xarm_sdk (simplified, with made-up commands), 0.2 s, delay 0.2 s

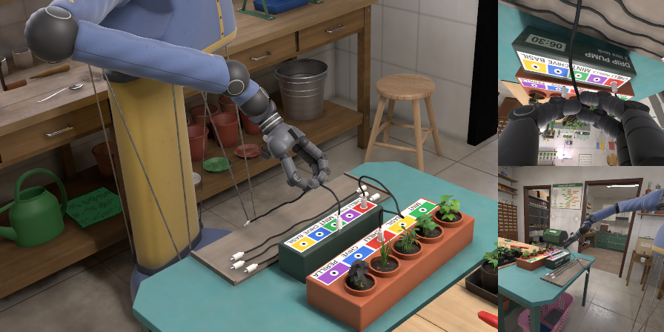R 770 -441 963, 69 -4 -72, 5 100 0, 0, tips 0 -11 160, 15 7 161, -15 4 160. Base. Camera 1501 -1843 1878, -49 73 -47, 85 52 -7
arm.set_servo_cartesian([770.5, -440.7, 962.7, -179.7, 43.7, 177.1])
arm.set_gripper_position(0)
arm.move_thumb(0.0, -11.1, 159.6)
arm.move_index(15.2, 6.8, 161.1)
arm.move_middle(-15.2, 4.0, 160.3)
base.move(0.0, 0.0, 0.0)

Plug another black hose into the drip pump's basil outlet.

arm.set_servo_cartesian([771.3, -440.3, 963.4, -180.0, 44.0, 177.1])
arm.move_thumb(0.0, -3.2, 154.7)
arm.move_index(15.2, -0.2, 157.2)
arm.move_middle(-15.2, -0.4, 157.6)
